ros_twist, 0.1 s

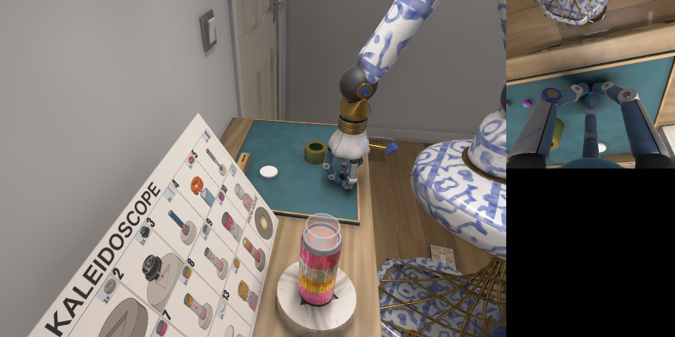R 356 189 842, 0 0 -100, 31 95 0, 8, tips 0 -12 146, 10 6 146, -10 6 146. Base. Camera 158 806 1364, 49 -63 -61, -81 -58 -5

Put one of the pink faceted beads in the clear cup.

twist: {linear: {x: -0.002, y: 0.014, z: 0.080}, angular: {x: 0.00, y: 0.00, z: 0.00}}
gripper: {position: 0.000}
thumb: {thumb_x: 0.000, thumb_y: 0.000, thumb_z: 0.000}
index: {index_x: 0.000, index_y: 0.000, index_z: 0.000}
middle: {middle_x: 0.000, middle_y: 0.000, middle_z: 0.000}
cmd_vel: {linear: {x: 0.000, y: 0.000}, angular: {z: 0.00}}
